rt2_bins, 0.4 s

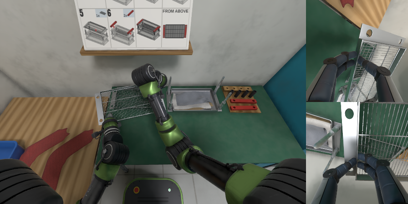R 587 -14 992, 31 8 -95, -36 93 -4, 0, tips 0 -8 144, 12 8 146, -12 5 146. L 420 200 951, 62 20 -76, 69 31 65, 0, tips 0 6 144, 12 -8 146, -12 -11 145. Base. Head 0 55. Camera 105 1 1573, 57 0 -82, 0 -100 0

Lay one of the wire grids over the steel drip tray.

0 128 128 155 128 128 128 255 128 128 128 128 128 128 128 128 128 128 128 154 128 128 128 255 128 128 128 128 128 128 128 128 128 128 128 128 128 128
